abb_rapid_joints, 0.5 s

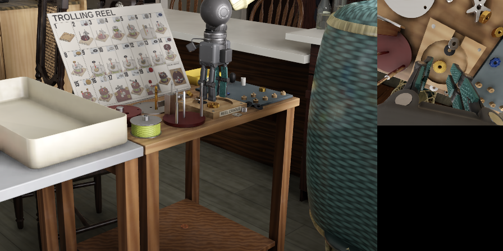R joints 137 32 48 124 -62 -61 67, 579 -87 53, 0 0 -100, 4 -100 0, 43. Torso joints 436. Camera -363 1101 473, 62 -71 -33, -75 -66 1
MoveAbsJ [137.1,32.5,48.1,124.1,-61.5,-61.3,67.0], vmax, fine, tool0;
g_MoveTo 43.0;
Set_torso [436.2];

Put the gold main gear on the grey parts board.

MoveAbsJ [135.6,32.1,47.6,124.6,-63.5,-59.9,68.3], vmax, fine, tool0;
